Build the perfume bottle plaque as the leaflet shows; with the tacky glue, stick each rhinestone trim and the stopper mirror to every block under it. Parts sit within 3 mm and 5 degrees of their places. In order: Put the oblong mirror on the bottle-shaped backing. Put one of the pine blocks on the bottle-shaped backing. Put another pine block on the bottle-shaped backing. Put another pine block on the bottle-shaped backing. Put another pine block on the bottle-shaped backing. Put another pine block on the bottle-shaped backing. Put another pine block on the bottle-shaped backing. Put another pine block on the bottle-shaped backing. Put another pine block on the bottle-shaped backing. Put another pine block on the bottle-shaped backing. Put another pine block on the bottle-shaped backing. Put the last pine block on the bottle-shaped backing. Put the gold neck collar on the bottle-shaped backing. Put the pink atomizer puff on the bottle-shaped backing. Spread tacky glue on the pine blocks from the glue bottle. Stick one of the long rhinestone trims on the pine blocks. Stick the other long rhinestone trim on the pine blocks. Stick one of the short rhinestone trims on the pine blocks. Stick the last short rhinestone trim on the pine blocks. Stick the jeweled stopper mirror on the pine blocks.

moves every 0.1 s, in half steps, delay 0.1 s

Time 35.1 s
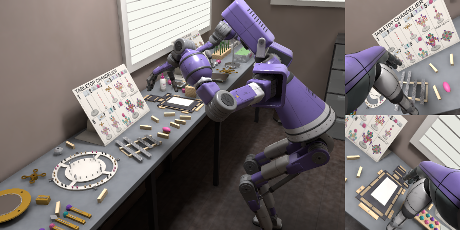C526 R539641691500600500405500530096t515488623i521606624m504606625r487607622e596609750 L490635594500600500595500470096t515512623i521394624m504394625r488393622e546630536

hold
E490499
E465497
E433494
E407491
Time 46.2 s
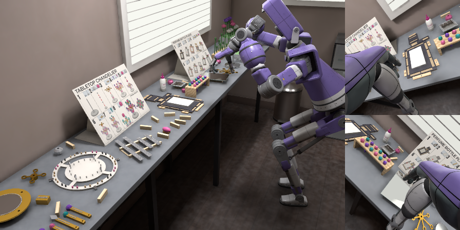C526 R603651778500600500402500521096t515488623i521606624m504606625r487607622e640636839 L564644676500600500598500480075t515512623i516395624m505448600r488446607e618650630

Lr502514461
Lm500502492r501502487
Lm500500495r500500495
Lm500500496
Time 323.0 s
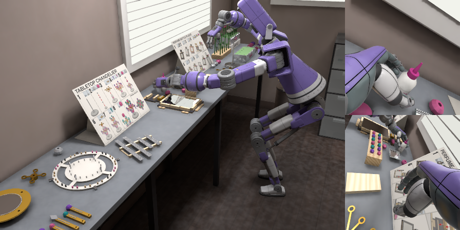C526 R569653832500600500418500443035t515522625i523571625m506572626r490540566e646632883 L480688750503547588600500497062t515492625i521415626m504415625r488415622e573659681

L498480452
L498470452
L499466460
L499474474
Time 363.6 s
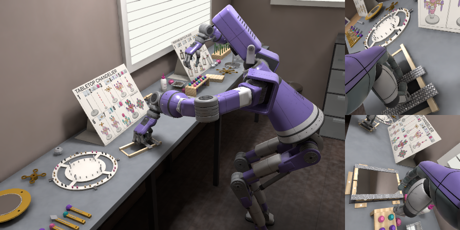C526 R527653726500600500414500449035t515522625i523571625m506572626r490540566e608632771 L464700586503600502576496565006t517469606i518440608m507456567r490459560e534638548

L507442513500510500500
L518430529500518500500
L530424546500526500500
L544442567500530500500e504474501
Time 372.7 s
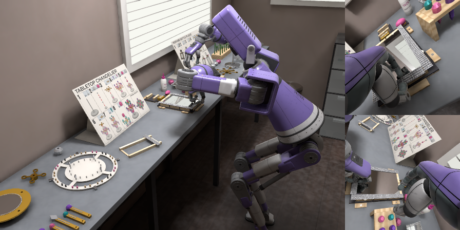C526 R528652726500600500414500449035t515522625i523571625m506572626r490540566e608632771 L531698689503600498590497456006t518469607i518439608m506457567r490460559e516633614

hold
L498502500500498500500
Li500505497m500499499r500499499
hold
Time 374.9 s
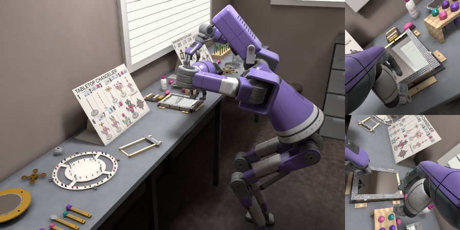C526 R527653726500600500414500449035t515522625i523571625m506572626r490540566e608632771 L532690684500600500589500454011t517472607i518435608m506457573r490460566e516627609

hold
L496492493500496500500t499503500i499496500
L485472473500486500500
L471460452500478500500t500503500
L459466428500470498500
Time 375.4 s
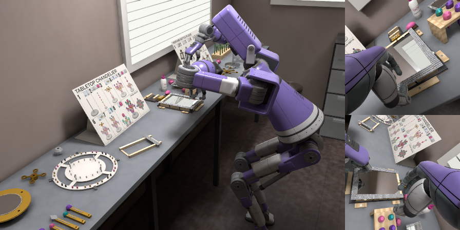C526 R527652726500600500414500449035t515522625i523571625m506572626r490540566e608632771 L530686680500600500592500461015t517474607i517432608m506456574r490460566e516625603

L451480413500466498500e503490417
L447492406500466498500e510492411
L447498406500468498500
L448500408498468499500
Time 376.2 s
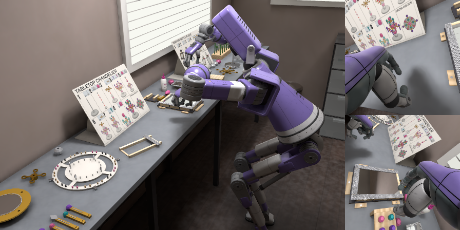C526 R527652726500600500414500449035t515522625i523571625m506572626r490540566e608632771 L506682639502600502599498511016t517475607i517431608m506456574r490460566e524626566

L445500407498468499500
L445500407500468498500
L447500406500468500500
L447500406498468500500e536508454
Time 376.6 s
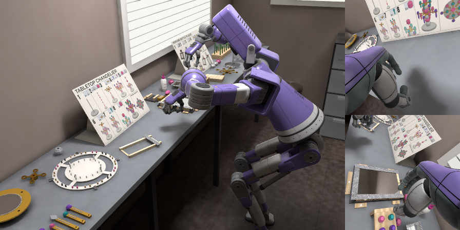C526 R527653726500600500414500449035t515522625i523571625m506572626r490540566e608632771 L496682621503600502595497532016t517475607i517431608m506456574r490460566e532630552

L447504406498466500500
L448510408500466500500
L452520417500468500500
L459532430500472500500
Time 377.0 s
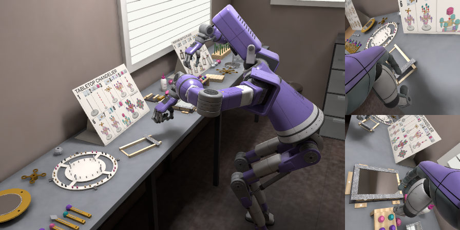C526 R527652726500600500414500449035t515522625i523571625m506572626r490540566e608632771 L485684600503600502584496555016t517475607i517431608m506456574r490460566e538633544

L471534452498480500500
L485520475498490500500
hold
hold
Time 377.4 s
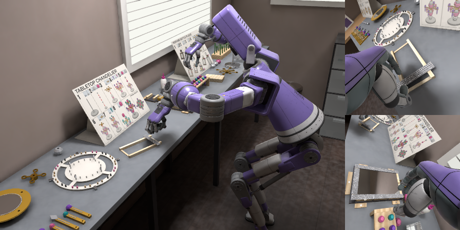C526 R527652726500600500414500449035t515522625i523571625m506572626r490540566e608632771 L480689592503600502576496565016t517475607i517431608m506456574r490460566e539636543

hold
hold
L483518504500498500500e490496509
L467534506500496500500
L463540507
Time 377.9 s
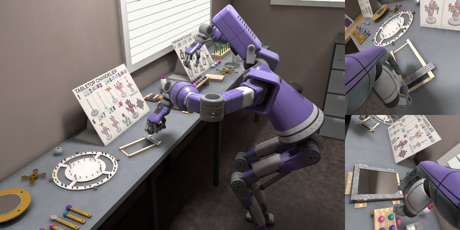C526 R528652726500600500414500449035t515522625i523571625m506572626r490540566e608632771 L476693592503600502575497566016t517475607i517431608m506456574r490460566e537635545

L470540505500498500500
L482534503
L492526502
L500516502
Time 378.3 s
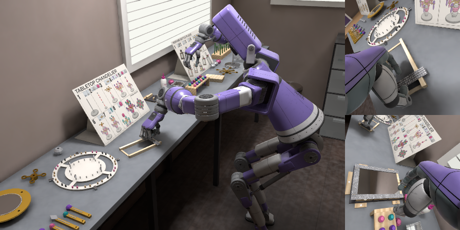C526 R527653726500600500414500449035t515522625i523571625m506572626r490540566e608632771 L472700593503600502575496566016t517475607i517431608m506456574r490460566e534638548

hold
hold
hold
Lt500495500i501506500
hold
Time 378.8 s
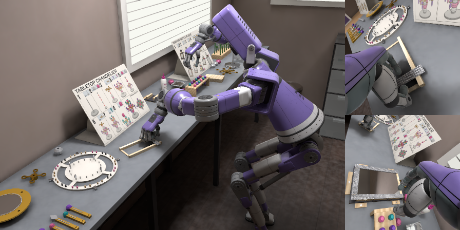C526 R527652726500600500414500449035t515522625i523571625m506572626r490540566e608632771 L472701593503600502575497566015t517474607i517432608m506456574r490460566e534638548

Li501506500
Li500506500
Lt500499500i500506500
Lt500501500i500501499
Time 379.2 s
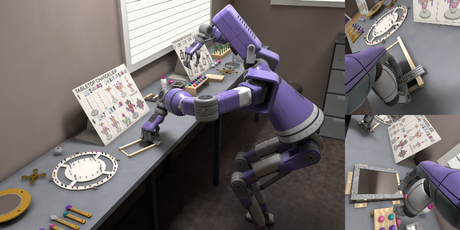C526 R527652726500600500414500449035t515522625i523571625m506572626r490540566e608632771 L472701593503600502575497566008t517470607i518439609m506456574r490460566e534638548

Lt500500499i500502498m500500499r500500499
Lt500498499m500500497r500500497
Lt501497499i501504499
Lm500500497r500500497
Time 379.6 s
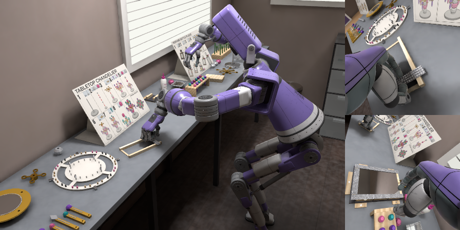C526 R527652726500600500414500449035t515522625i523571625m506572626r490540566e608632771 L472701593503600502575497566007t517470606i518440608m506456572r490460563e534638548

Lt500498499m500500497r500500497
Lm500500497
Lm500500497r500499498
R503508512 L500496500m500500497
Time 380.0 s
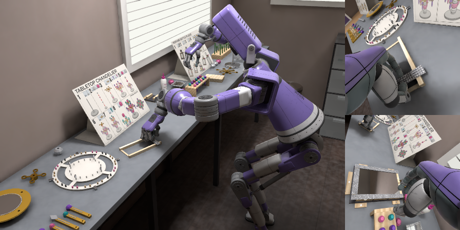C526 R528652726500600500414500449035t515522625i523571625m506572626r490540566e608632771 L472701593503600502575497566006t518469606i518440608m506456568r490459560e534638548

R509520535 L500486498
R515534558 L499470504500502500500
R519542574 L501450512500508500500
R517544574 L503432528500516500500e500472502
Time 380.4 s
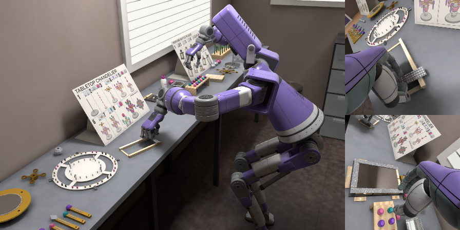C526 R530658735500600500414500449035t515522625i523571625m506572626r490540566e616636772 L472696594503600502576497565006t517469607i519441608m506456566r490459560e534636548

R517540566500498500500 L506422548500526500500e497464511
R511526545 L508436570500532500500e486466524
R505512519 L511466590500532500500
R499502504 L512488604500532498500
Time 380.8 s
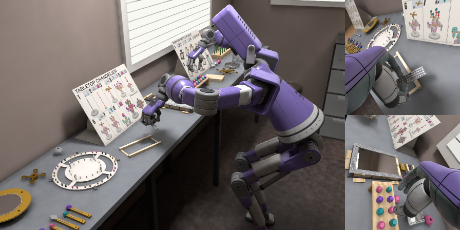C526 R533665747500600500414500449035t515522625i523571625m506572626r490540566e622639772 L473682606502600502587497549006t517469607i519441608m506456566r490459560e531630553

L513498608500532498500
L514498612500532500500e464488563
L513500608502530500500e468488562
L513500606502530500500e471494563
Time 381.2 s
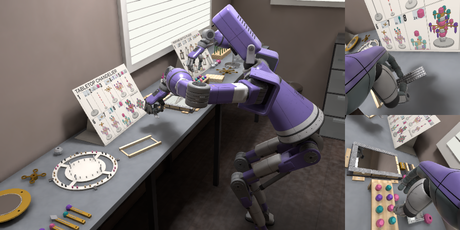C526 R533665747500600500414500449035t515522625i523571625m506572626r490540566e621639772 L477681630504600500596497527006t517469607i519441608m506456566r490459560e523628566

L513500608502532501500e473492571
L514502610500532500500
L513498606500530500500
L515502608502530500500
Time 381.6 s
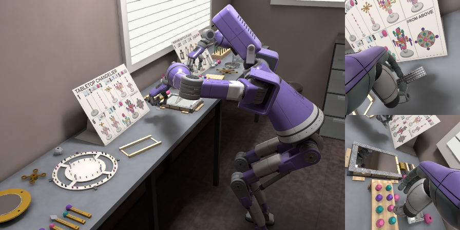C526 R533665747500600500414500449035t515522625i523571625m506572626r490540566e621639772 L480681656504600499600496501006t517469607i519441608m506456566r490459560e518627582

L514500610502532501500e486502574
L514500610500532502500e491498579
L513498608500530502500e496498582
L513500606502530500500e499504579
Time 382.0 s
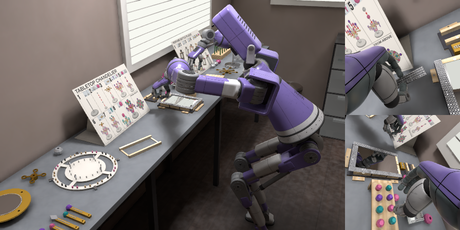C526 R533665747500600500414500449035t515522625i523571625m506572626r490540566e621639772 L482681677503600498598496481006t517469607i519441608m506456566r490459560e515627600

L513500608502532500500
L513510606502528501500
L513524600502522501500
L511540582500516500500
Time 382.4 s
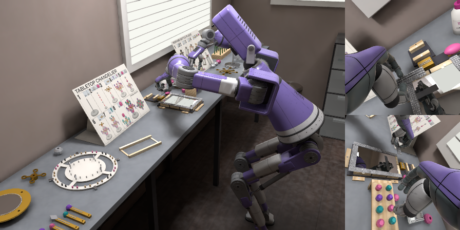C526 R533665747500600500414500449035t515522625i523571625m506572626r490540566e621639772 L485683700503600498591496460006t517469607i519441608m506456566r490459560e517631618

L507554560e513530559
L503548534e509524535
L499526513502500501500e503510512
Le500502498
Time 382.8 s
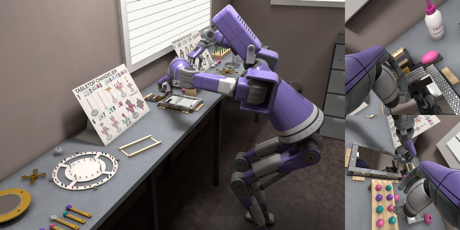C526 R533665747500600500414500449035t515522625i523571625m506572626r490540566e621639772 L487692712504600497589496455006t517469607i519441608m506456566r490459560e519636627

L500498498
hold
L498504500501498496500
L494508500501496487500t501498498r500499499
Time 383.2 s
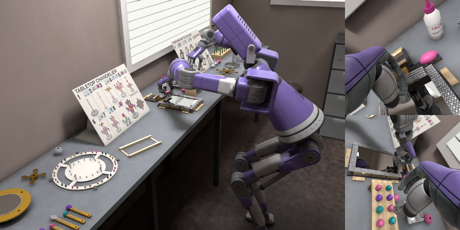C526 R533665747500600500414500449035t515522625i523571625m506572626r490540566e621639772 L487693712504600498589496455006t517469607i519441608m506456566r490459560e519636627

L494512500501494481500
L492512500501494479500
L494512501501496481500e502526510
L496514501501498487500e502528508
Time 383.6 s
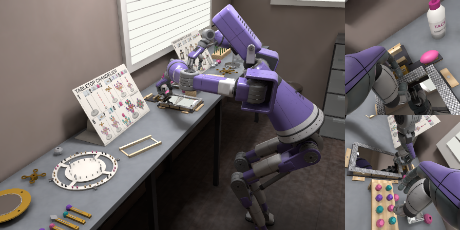C526 R533665747500600500414500449035t515522625i523571625m506572626r490540566e621639772 L485695712517598500590484458006t518469607i519440608m506456566r490458559e519641629

L498512500500498494500e501518506
hold
hold
hold
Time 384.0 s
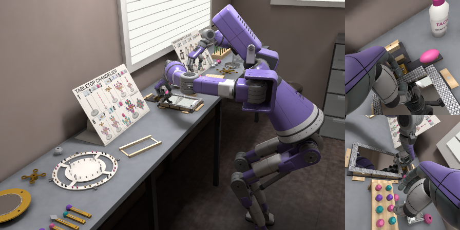C526 R533665747500600500414500449035t515522625i523571625m506572626r490540566e621639772 L486697712522598500589480459006t518469607i519440608m506456566r490458559e520643629

L500502498498502499500
L500504498497504497500
L500508500
L500510500
hold
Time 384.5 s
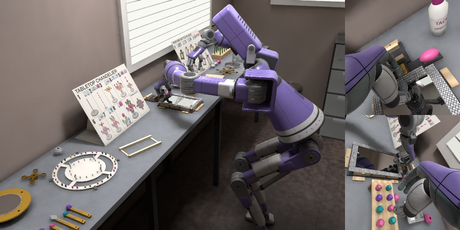C526 R533665747500600500414500449035t515522625i523571625m506572626r490540566e621639772 L485697712523597499588479458006t518469607i519441607m506456566r490458559e520643630

hold
L502510501
L505508503498502499500
L505508505
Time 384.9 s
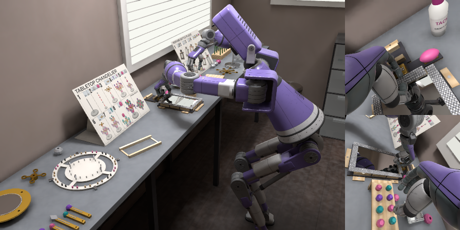C526 R533665747500600500414500449035t515522625i523571625m506572626r490540566e621639772 L485697712522597499588479458006t518469607i519441607m506456566r490458559e520643630

L506510507500502498500
hold
L505508503
hold
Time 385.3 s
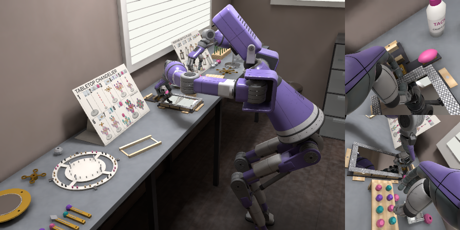C526 R533665747500600500414500449035t515522625i523571625m506572626r490540566e621639772 L486697713522597499588479457006t518469607i519441607m506456566r490458559e520643631

hold
L504508499
hold
L503508497
L503510495
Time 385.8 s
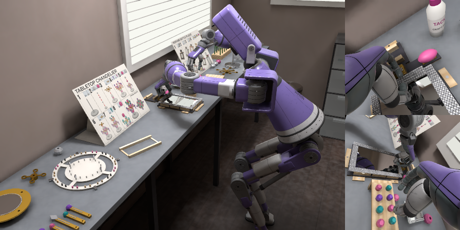C526 R533665747500600500414500449035t515522625i523571625m506572626r490540566e621639772 L486697713522597499588479457006t518469607i519441607m506456566r490458559e520643630

L503510497498502499500
hold
hold
Li500501500
Lt500499499
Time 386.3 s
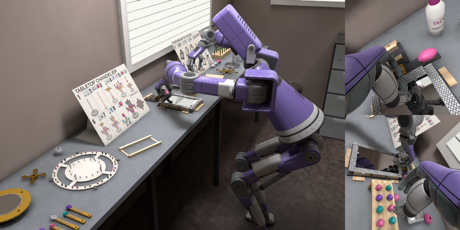C526 R533665747500600500414500449035t515522625i523571625m506572626r490540566e621639772 L486697712522598498588480456006t518469607i519441607m506456566r490458559e520643630

Lt500501500i500499500
Lt500502500i500498500
L501508498t500503500i500497500
Lt500503500i500496501
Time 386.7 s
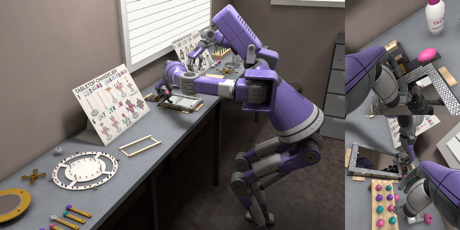C526 R533665747500600500414500449035t515522625i523571625m506572626r490540566e621639772 L486697712522598498588479456009t518472607i519440606m506456566r490458559e520643630

Lt500501500i499496501
Li499496502
Lt500499500i499496502
Li499496502
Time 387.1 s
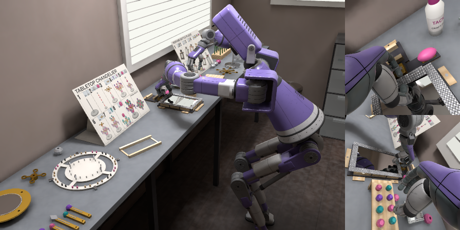C526 R533665747500600500414500449035t515522625i523571625m506572626r490540566e621639772 L486697712522597498588479456010t518472607i519439606m506456566r490458559e520643630

L500504498i499495502
L500494498
L501482496500500500500
L503476489501500512500i500498501m500500501r500500501
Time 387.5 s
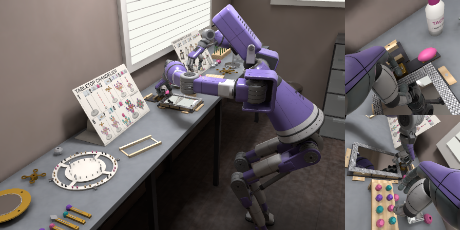C526 R532665747500600500414500449035t515522625i523571625m506572626r490540566e621639772 L486695712521598498588480456012t518472607i518435608m506456566r490458559e520642629

L508476482502500524500i500500499m500500504r500501504
L511478479504502530500t499499500i500501500m500500506r500501505
L511482479503502528500m500500506r500501505
L507490488500502516500r500501503
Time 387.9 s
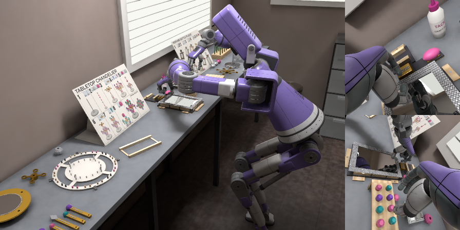C526 R533665747500600500414500449035t515522625i523571625m506572626r490540566e621639772 L488690707500600500589500455010t518471607i518435608m506456572r490459564e517638621

Lm500500502r500501502
L500500500500500500500
Lm500500501
hold
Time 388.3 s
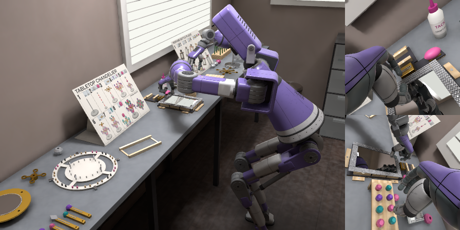C526 R533665747500600500414500449035t515522625i523571625m506572626r490540566e621639772 L488690707499600500589501455010t517471607i518435608m506456574r490460566e517638620

L499504504t499503500i499497500
L496516516499502496500t499504500i499496500e505502519
L494526526497502495500
L494526524497502497500
